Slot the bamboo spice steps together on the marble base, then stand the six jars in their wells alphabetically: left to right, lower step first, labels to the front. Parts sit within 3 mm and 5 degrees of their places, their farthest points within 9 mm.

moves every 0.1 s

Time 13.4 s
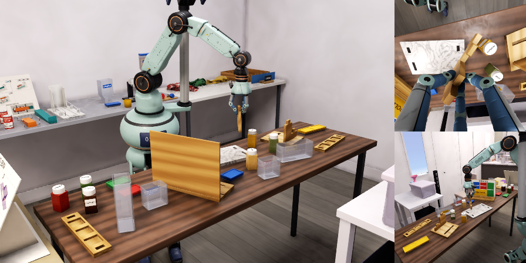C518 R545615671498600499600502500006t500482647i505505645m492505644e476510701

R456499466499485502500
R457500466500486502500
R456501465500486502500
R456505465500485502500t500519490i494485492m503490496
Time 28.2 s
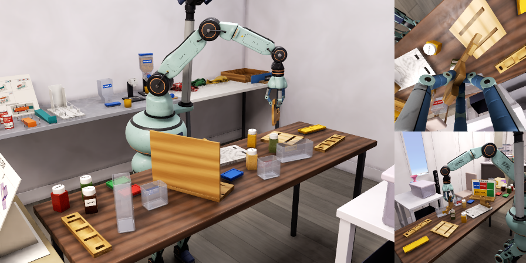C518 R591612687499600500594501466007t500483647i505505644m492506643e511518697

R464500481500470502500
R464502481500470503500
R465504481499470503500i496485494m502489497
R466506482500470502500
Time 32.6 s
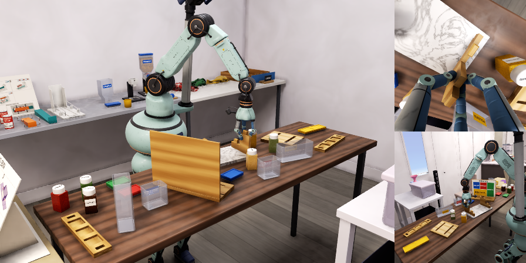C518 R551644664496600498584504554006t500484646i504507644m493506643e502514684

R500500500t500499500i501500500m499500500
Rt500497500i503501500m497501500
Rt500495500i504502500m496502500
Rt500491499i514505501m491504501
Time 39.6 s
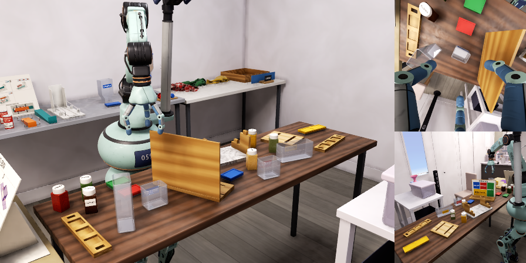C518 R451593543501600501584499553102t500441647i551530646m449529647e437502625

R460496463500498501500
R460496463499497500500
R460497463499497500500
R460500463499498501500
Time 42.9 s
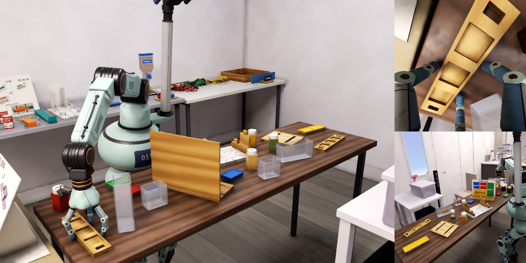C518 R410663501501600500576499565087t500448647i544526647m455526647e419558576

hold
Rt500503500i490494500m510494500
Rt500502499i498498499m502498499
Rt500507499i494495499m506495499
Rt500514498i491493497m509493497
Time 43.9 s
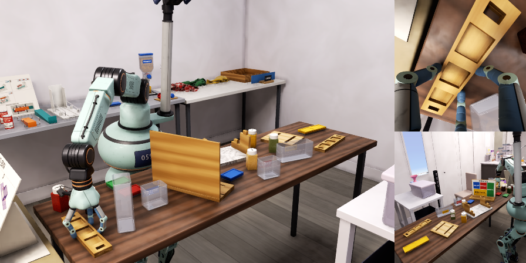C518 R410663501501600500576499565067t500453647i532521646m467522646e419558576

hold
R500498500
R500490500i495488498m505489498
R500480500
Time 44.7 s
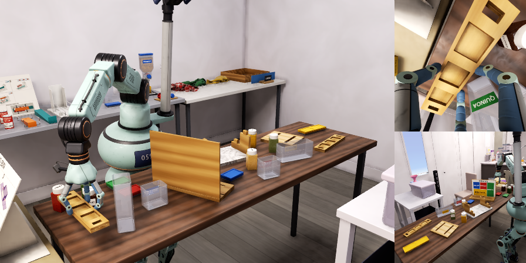C518 R410638501501600500576499565068t500452647i533520646m467521646e419546580

R501438502
R503438504500501500500
R507439509500504500500
R511441514501507500500
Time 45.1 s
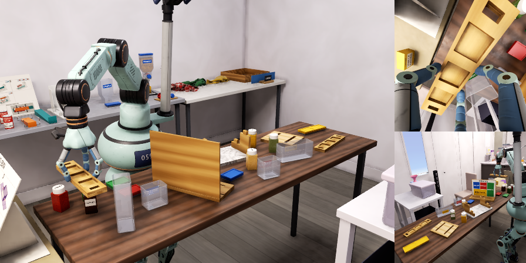C518 R412612503501600500578500562068t500452647i533520646m467520646e420533587

R517447523501510500500
R524456531500513500500
R530471540500515500500
R534485546501515500500
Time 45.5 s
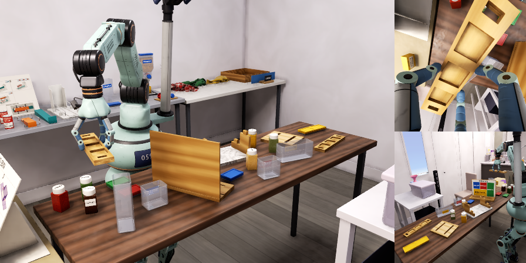C518 R422595519500600499589500545068t500452647i533520646m467520646e426517601

R537495548501514500500
R537500549501514499500
R537501550501515499500
R537501550500515500500
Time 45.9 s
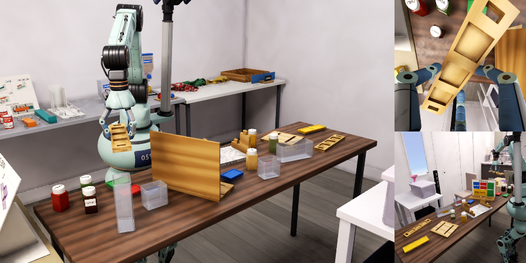C518 R438595541501600500597500524068t500452647i533520646m467520646e432503620

R538501550500514500500
R538501550501514499500
R537501550501515499500
R537501549501515500500
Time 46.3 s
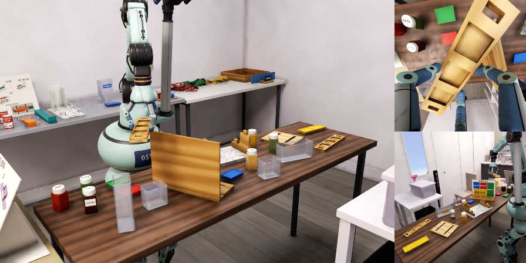C518 R453596563500600499600500502068t500452647i533520646m467520646e435496638

R538501550501514500500
R538501549501514499500t500516497m502489498
R538501549501514499500
R538501550501515499500
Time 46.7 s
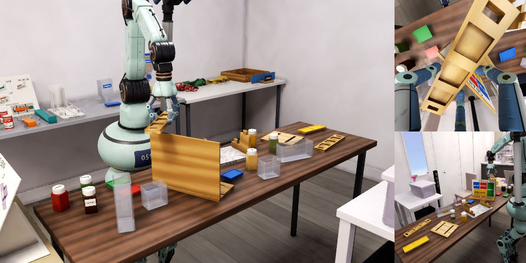C518 R469596585500600499598500481068t500451647i533520646m467520646e433493652

R538501550501515499500
R538501549501514499500i490493497m511493497
R538501549501514499500
R538501549501514499500
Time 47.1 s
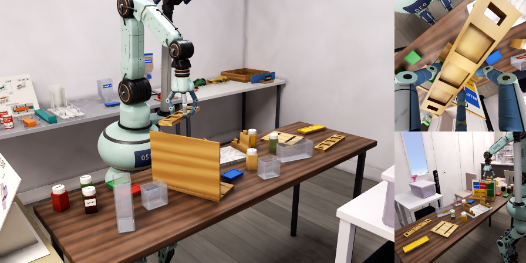C518 R484597607500600499592500460064t500452646i530521645m471521645e429492658

R538502549501514499500i492491498m507492498
R538504550501514499500
R538507550501515499500
R538512549502515499500i495490498m504491498
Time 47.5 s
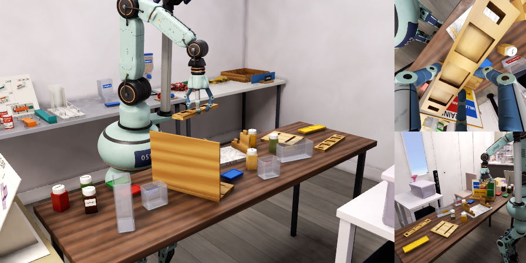C518 R499599629500600498580499440064t500452646i529521645m471521645e429492657

R538518547502514499500i493492498m506492498
R536525546501514499500
R533533542501515499500
R529540538501514499500
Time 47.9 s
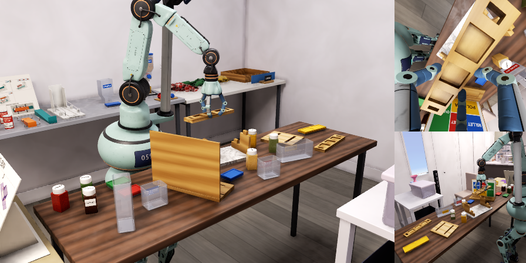C518 R513611648500600499565499424063t500453646i528522645m471521645e443494654

R524548531501513499500
R519554525501512499500
R513554516501509499500
R508552509501505499500i495491498
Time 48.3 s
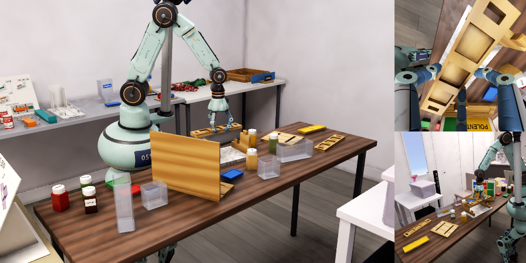C518 R520633658500600499553499415063t500453646i528522645m471521645e464501655

R505541504
R502527502
R500513501
R500504500500500500500
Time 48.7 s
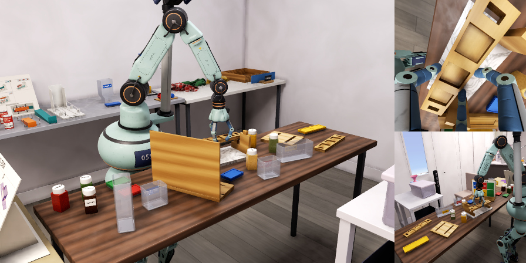C518 R520643659500600499552499415063t500452646i528521645m471521645e474507655

hold
hold
hold
R499502499501500500500
R499504498
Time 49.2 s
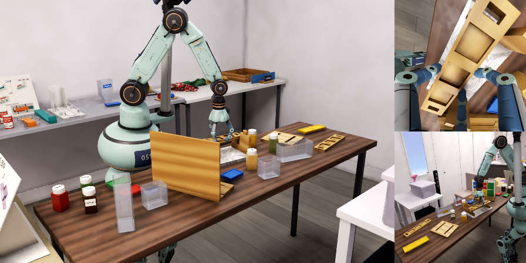C518 R520644658500600500552500414063t500452646i528521645m471521645e475507655

R500505497501500501500
R500505498501500501500
R499505499i496490498m505491498
R499505500
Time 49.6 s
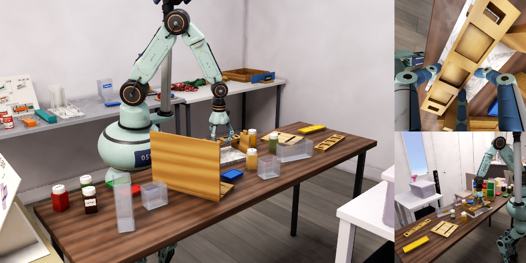C518 R520647658499600501552501415063t500452646i528521645m471521645e477509654

R500505500
R500505500
R500505500
R500504500
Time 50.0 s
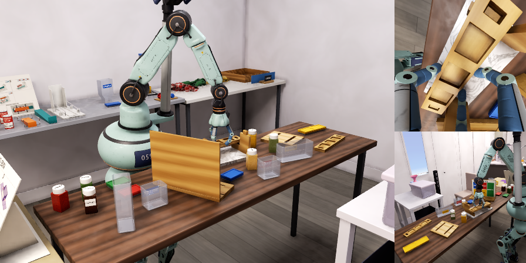C518 R520649658499600501552501415063t500452646i528521645m471521645e479510654

R500502500
R500501500
hold
Ri495492498m506492498
Rt500512499i496494499m504494499
Rt500504500i499498500m501498500
Rt500499500i501500500m499500500
Rt500497500i503501500m497501500
Rt500495500i505502500m495502500
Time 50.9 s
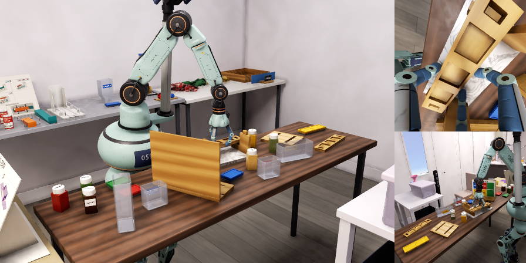C518 R520649658499600501552501415066t500450647i528522645m471522646e479510654

Rt500489500i519507501m483507501
Rt500491500i518506501m484506501
Rt500498500i513504501m488503501
Rt500504500i505500500
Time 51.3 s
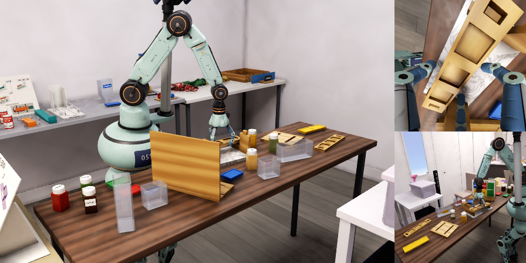C518 R520649658499600501552501415094t500441647i545528646m455528647e479510654

hold
Rt500503500
hold
hold
R500491500t500488500i511506500m489506500
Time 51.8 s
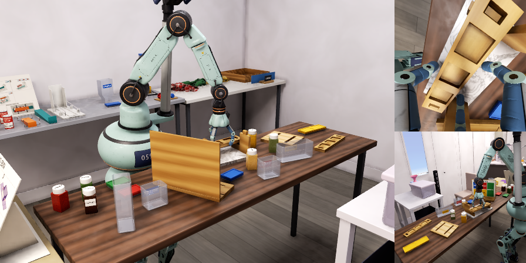C518 R520649658499600501552501415092t500446647i546527646m454527647e479510654

R500483501t500477500i521512500m479512500
R497482506t500476500i519511501m481511500
R493486512t500486500i516509499m484509499
R490492520t500494500
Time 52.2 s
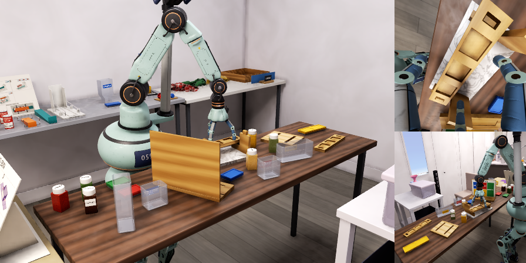C518 R519642660499600501552501415140t500421647i567539647m433539647e473506655

R488498525t500495499
R488506523t500496499
R492513516500500500500t500499499
R496514508t500501500
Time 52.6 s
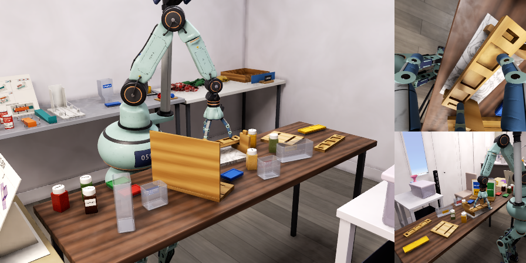C518 R514644669499600500552501415142t500417646i571541646m429541647e473506659

R499513503
R499511500
R499510499
R499510499
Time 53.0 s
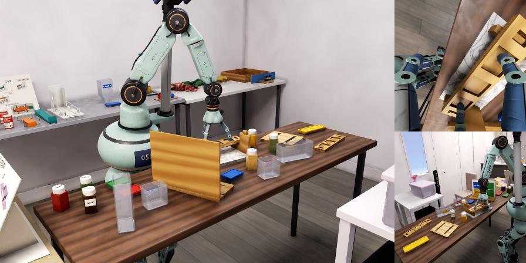C518 R513649670500600501552501415142t500418646i573541646m429541647e477508660

R499512499i498500501
R499514499
R499513499500500501500i496499502
R499512499m502499501
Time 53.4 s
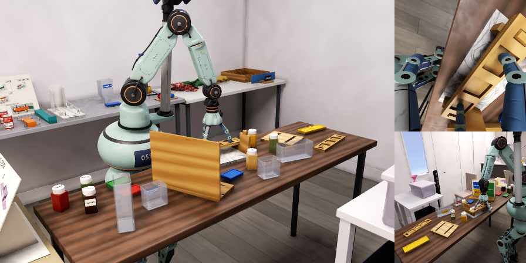C518 R513651670501600498552498415142t500418646i574541645m426542645e479509660

Ri495499503
R499510499m504498502
R499510499503500502500i494499503m505498502
Ri493499503m505498503
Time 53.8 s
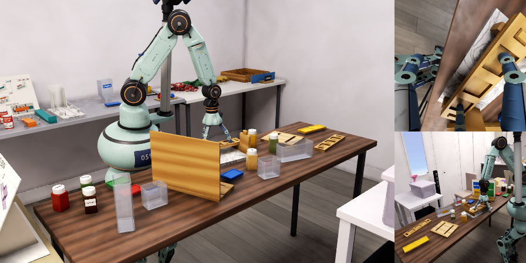C518 R513651670502600497552497415142t500418646i574541646m426542645e479509661

Rm506498503
R499508500i492500503
R499497499i492500503m507498503
R500482499t500505500i489497501m510495502
R504468499t500513500i489493500m511494500
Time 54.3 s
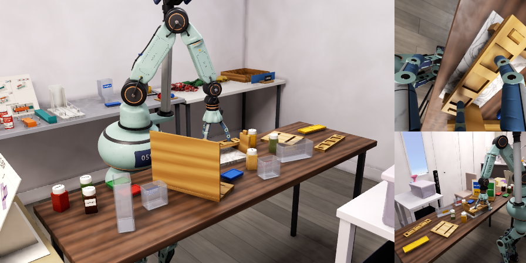C518 R513646669500600499552499415138t500421647i564539648m434538648e476507660

R509460499501499501500m508495499
R523462498501497501500t500510500i494495499m507496499
R537469497501496501500t500506500i492495499m508495499
R546480495500495501500t500505500i492495499m508495499
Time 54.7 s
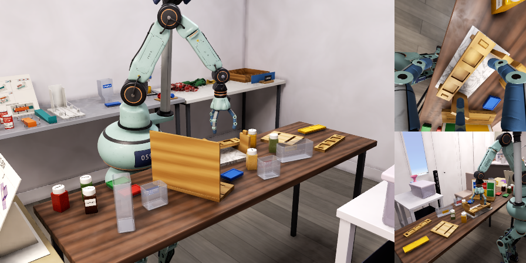C518 R525631669499600501556501417113t500434647i555532647m445532647e468503659

R551489494500495500500t500505500i497498500m503498500
R551496493500495500500t500505500
R551499491500495500500t500500501i494496501m506496501
R551500487500495500500t500501500i498498500m503498500
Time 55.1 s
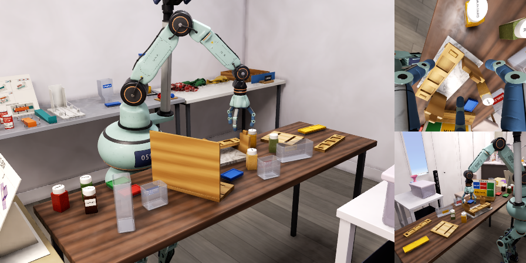C518 R548629666498600501563502422104t500438647i551529647m449529647e480511659

R550500483500495500500t500499500i500500499m501500500
R546501477500495499500t500507500i495497500m505497500
R543501472500495499500t500503500i501501500m499501500
R540500467500495500500t500504500i495497500m505497500
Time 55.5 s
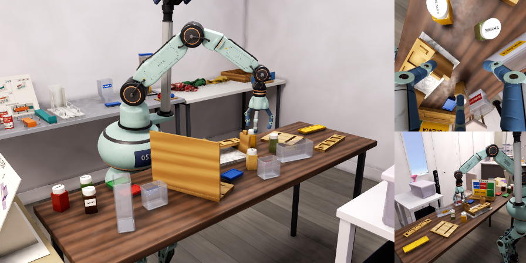C518 R568629656497600501568503427098t500442647i549528647m451528647e493522656

R538500464500494500500t500499500i502502500m497501500
R536502462500495499500
R534503461500495499500i503502500
R532506463500496500500
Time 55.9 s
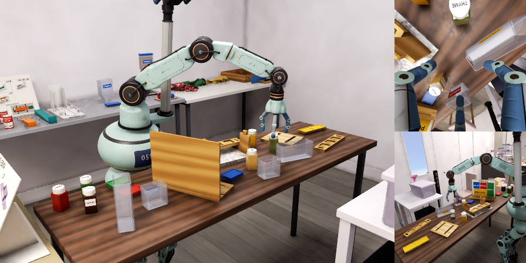C518 R584630640497600502574504433101t500441647i550529647m449529647e503538649

R529510467500497499500
R521513477
R511513487
R504508495
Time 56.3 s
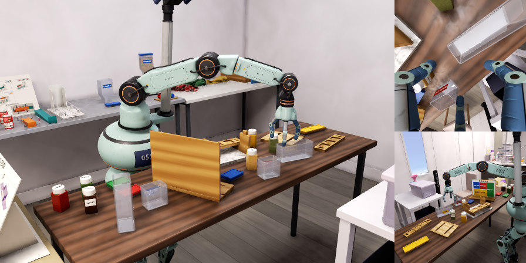C518 R592635631497600502575504434102t500441647i551530647m449529647e510554645

R501503499
hold
hold
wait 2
B500502500
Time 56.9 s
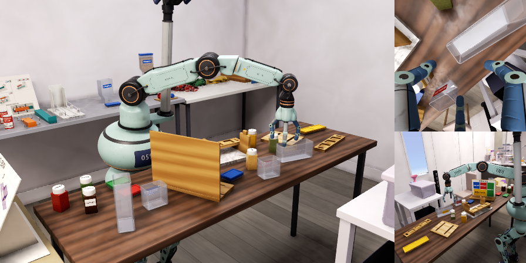C518 R592636631498600502575503434102t500441647i551530647m449529647e510555645

B500505500
B500508500
B500511500
B500515500
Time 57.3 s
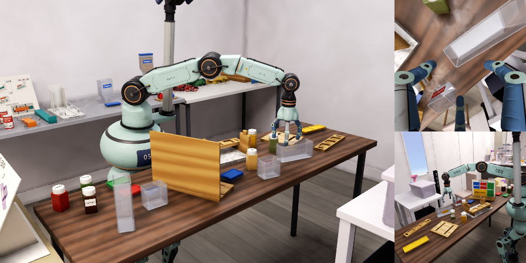C518 R595636633498600502575503434102t500441647i551530647m449529647e512555647

B500518500
B500521500
B500524500
B500526500
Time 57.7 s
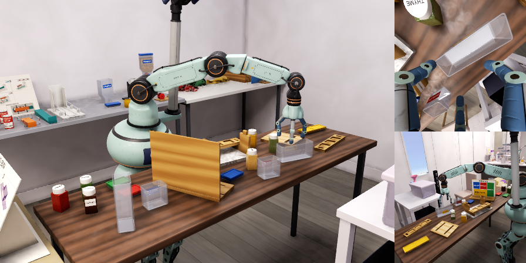C518 R602636640498600502575503434102t500441647i551530647m449529647e519555653

B500528499
B500530499
B500533500
B500534500
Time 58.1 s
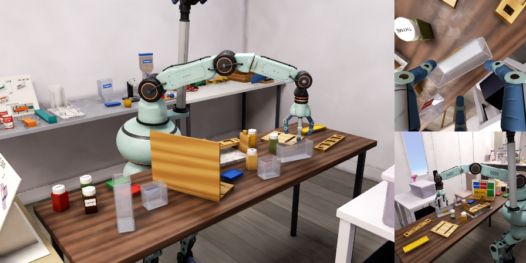C518 R613636648498600502575503434102t500441647i551530647m449529647e529555661

B499535500
B499537500
B500538500
B500539499
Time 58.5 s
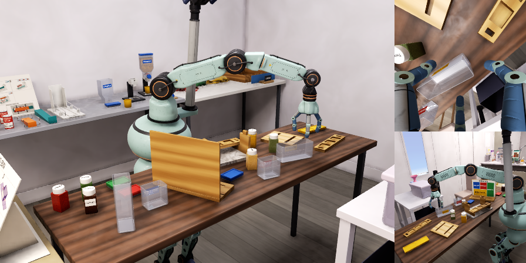C518 R625636659498600502575503434102t500441647i551530647m449529647e542555672

B500539499
B500539500
B500539500
B500538500
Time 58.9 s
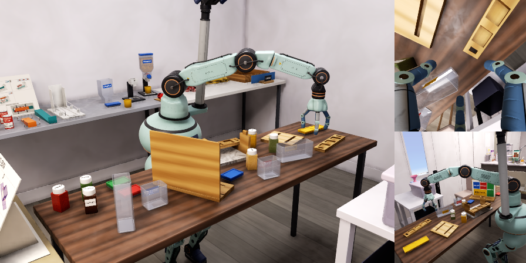C518 R638636669498600502575503434102t500441647i551530647m449529647e555555682

B500537500
B500536500
B500535499
B500534499
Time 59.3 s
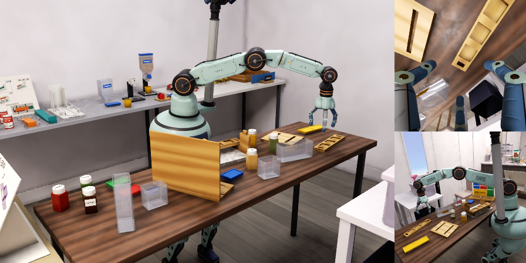C518 R650636679498600502575503434102t500441647i551530647m449529647e567555692

B500532500
B500530500
B500527500
B500524500
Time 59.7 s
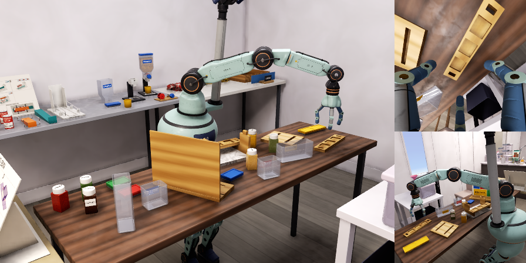C518 R660636687498600502575503434102t500441647i551530647m449529647e577555701

B500522500
B500519500
B500516500
B500513500
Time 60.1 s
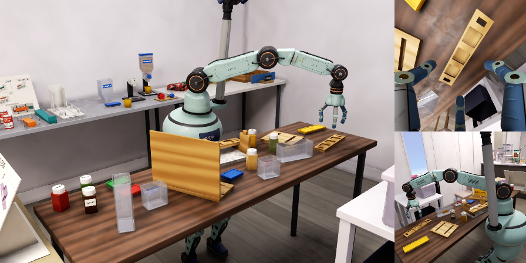C518 R667636692498600502575503434102t500441647i551530647m449529647e584555706

B500509500
B500506500
hold
hold
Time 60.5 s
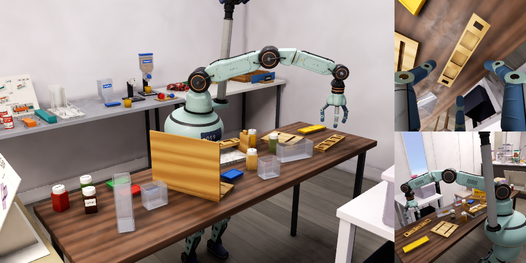C518 R668636694498600502575503434102t500441647i551530647m449529647e586555708

hold
R500509500
R500519500499500499500
R499529498
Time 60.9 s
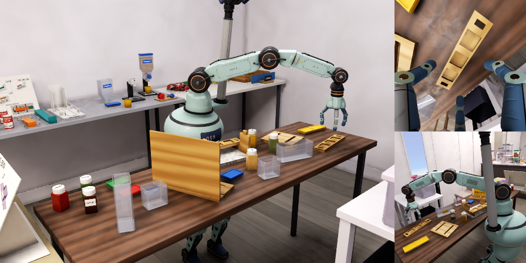C518 R668641693498600501575502434102t500441647i551530647m449529647e586556708

R498535496499500499500
R498532496499500499500
R499521497
R499511499499500499500
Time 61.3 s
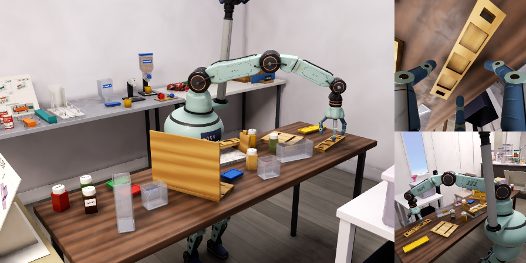C518 R667653692499600500575501434102t500441647i551530647m449529647e588560707

hold
hold
hold
R502505501
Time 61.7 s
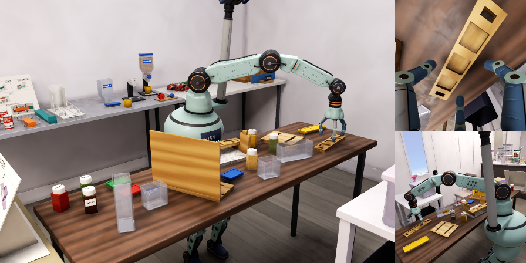C518 R667653692500600499575500434102t500441647i551530647m449529647e588560707

R505511503501500500500t500504500i497498500m503499500
R505517504t500505500i496497500m504498500
R503520503t500504500i497498500m503499500
R502516501t500503500i496498500m504498500
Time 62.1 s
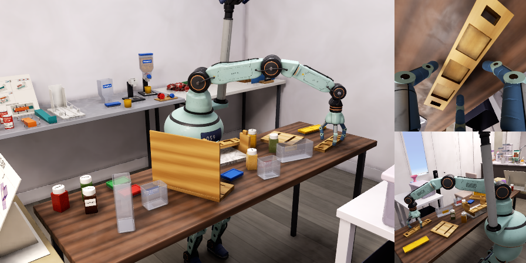C518 R669661693500600500575500434094t500445647i548528647m452528647e589566708

R501512500t500500499i500500499m501500500
R500506500t500501500i494497500m505497500
Rt500499500i501501500m499500500
hold
Rt500505500i495497500m504497500
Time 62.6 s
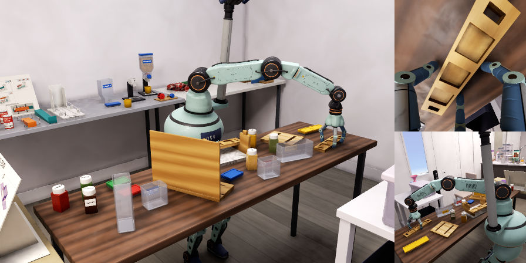C518 R669663693500600500575500434091t500445647i546527647m454526647e590568708

Rt500511500i490494500m510495500
Rt500511500
Rt500512500i490494500m510494500
Rt500502499i498498499m502498499
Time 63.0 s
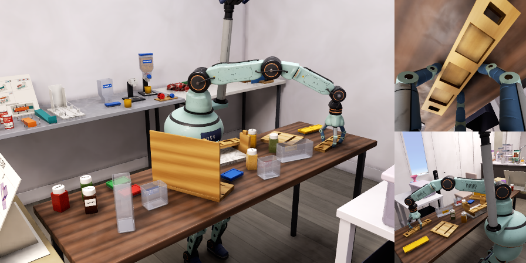C518 R669663693500600500575500434075t500453647i538523647m462524647e590568708

Rt500506498i494494498m506494498
Rt500511498i490491497m510491497
Rt500513498i489491497m511491497
Rt500516498i489490498m510490498
